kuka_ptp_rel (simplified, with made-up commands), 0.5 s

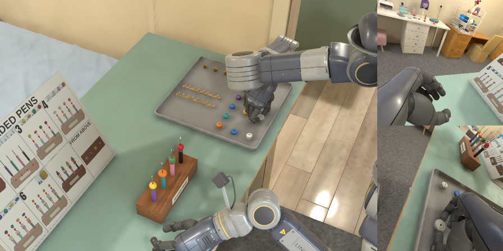R joints 6 75 115 98 -62 -105 -166, 310 -379 -1, 0 0 -100, 58 82 1, 9, tips 17 30 105, 18 63 106, 6 44 72, -10 40 64, -21 39 58. L joints 56 11 -71 121 -22 -71 100, 526 191 160, 73 -37 -57, -45 -89 0, 25, tips 15 -27 124, 21 -66 125, 4 -67 125, -12 -67 122, -27 -69 109. Torso joints 626. Base. Camera 393 808 1111, 9 -71 -70, -99 -12 0

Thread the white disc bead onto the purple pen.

R: PTP_REL {A1 -3.97, A2 4.72, A3 -2.50, A4 5.65, A5 -2.10, A6 -2.34, A7 2.61}
R: GRIP(0.0)
R: SET_thumb({thumb_x 0.5, thumb_y 2.3, thumb_z 0.0})
R: SET_index({index_x 1.0, index_y -3.6, index_z 0.3})
R: SET_middle({middle_x 0.1, middle_y 0.1, middle_z -4.4})
R: SET_ring({ring_x 0.1, ring_y -0.1, ring_z -4.2})
R: SET_little({little_x -0.4, little_y 1.5, little_z -3.1})
L: PTP_REL {A1 0.59, A2 -0.69, A3 -0.20, A4 -0.11, A5 -0.17, A6 0.66, A7 -0.42}
L: GRIP(25.0)
SET_torso({t1 1.8})
